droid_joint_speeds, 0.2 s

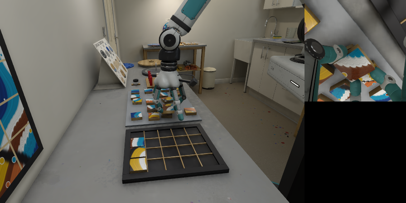R joints -10 32 112 3 35 -8, 553 95 55, 3 3 -100, 96 27 4, 47, tips 0 -31 147, 106 -34 135, 18 26 147, -18 26 147, -107 -35 134. Torso joints 710. Camera 451 714 364, 23 -88 -41, -97 -24 -4

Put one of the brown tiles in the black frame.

[-0.36, 0.32, -0.57, 0.11, 0.15, 0.19, 0.80, 0.000, 0.000, 0.000, 0.000, 0.000, 0.000, 0.000, 0.000, 0.000, 0.000, 0.000, 0.000, 0.005, 0.001, 0.006, 0.000]
